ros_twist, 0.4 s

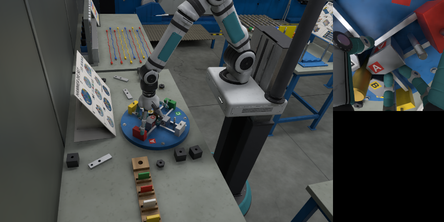R 485 73 74, -3 -1 -100, 77 -64 -2, 54, tips 0 -49 146, 111 -36 130, 15 23 144, -16 23 145, -112 -36 129. Base. Camera 602 956 835, -17 -76 -62, -98 16 8

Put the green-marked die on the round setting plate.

twist: {linear: {x: 0.000, y: 0.000, z: -0.006}, angular: {x: 0.00, y: -0.01, z: 0.00}}
gripper: {position: 0.050}
thumb: {thumb_x: 0.000, thumb_y: 0.020, thumb_z: 0.003}
index: {index_x: 0.000, index_y: 0.000, index_z: 0.000}
middle: {middle_x: 0.001, middle_y: -0.002, middle_z: 0.004}
ring: {ring_x: 0.009, ring_y: -0.015, ring_z: 0.004}
little: {little_x: 0.000, little_y: 0.000, little_z: 0.000}
cmd_vel: {linear: {x: 0.000, y: 0.000}, angular: {z: 0.000}}
